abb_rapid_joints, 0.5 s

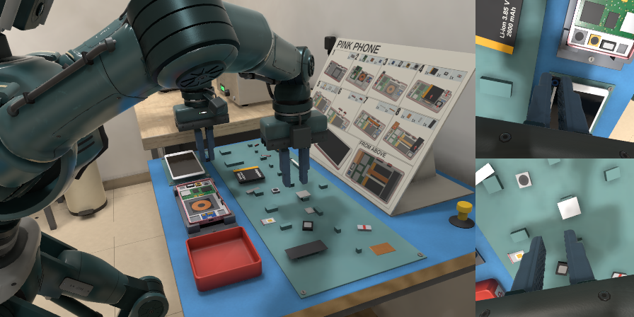R joints 123 33 -127 94 -63 72 -35, 491 -181 60, 1 0 -100, 99 -12 1, 22. L joints 120 15 -111 109 -66 70 -7, 366 10 61, 1 1 -100, -100 1 -1, 9. Torso joints 265. Base. Camera 222 -735 376, 26 88 -40, 95 -31 -9
T_ROB_R: MoveAbsJ [122.6,32.6,-127.1,94.0,-63.4,72.0,-35.0], vmax, fine, tool0;
T_ROB_R: g_MoveTo 22.2;
T_ROB_L: MoveAbsJ [120.3,14.8,-111.4,109.0,-65.6,70.2,-6.5], vmax, fine, tool0;
T_ROB_L: g_MoveTo 9.1;
Set_torso [264.5];
Set_base [0.0,0.0,0.0];

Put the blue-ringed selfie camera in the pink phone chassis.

T_ROB_R: MoveAbsJ [122.5,32.6,-127.2,94.0,-63.4,72.0,-35.0], vmax, fine, tool0;
T_ROB_L: MoveAbsJ [121.2,6.3,-108.9,115.2,-66.2,65.3,7.7], vmax, fine, tool0;
T_ROB_L: g_MoveTo 7.0;
Set_base [-0.2,0.0,0.0];
